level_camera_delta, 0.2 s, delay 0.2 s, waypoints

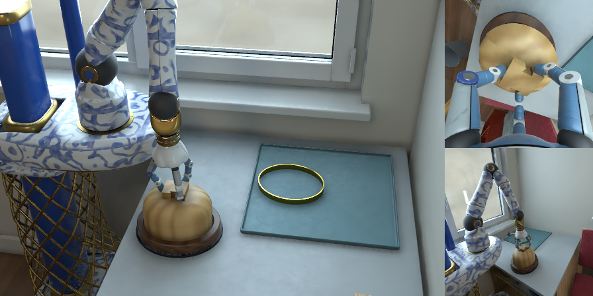R -148 965 1200, 3 100 -1, 98 -3 -18, 55, tips 0 -32 145, 32 19 146, -31 19 146. Base. Camera 1112, -1 57 82, 100 2 0

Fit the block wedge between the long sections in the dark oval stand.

R500499500501500500485t500503499i486495497m514496497 B500500500
